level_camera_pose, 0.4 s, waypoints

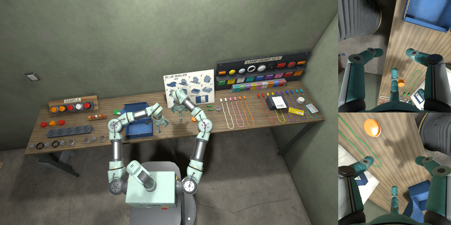R -38 1236 795, -1 100 0, -84 0 -54, 102, tips 0 -59 147, 51 29 147, -51 29 147. L -192 1240 688, 0 100 0, -74 0 67, 59, tips 0 37 147, 32 -19 146, -32 -19 147. Base. Camera 2238, -9 83 55, 99 10 0
R490809449499600500416500446102t500500500i500500500m500500500 L452810422500600500426500567059t500500500i500500500m500500500 B500500500

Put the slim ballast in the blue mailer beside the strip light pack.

R491809449499600500416500446102 L452810422500600500426500567058i500501500m501501500 B547407460
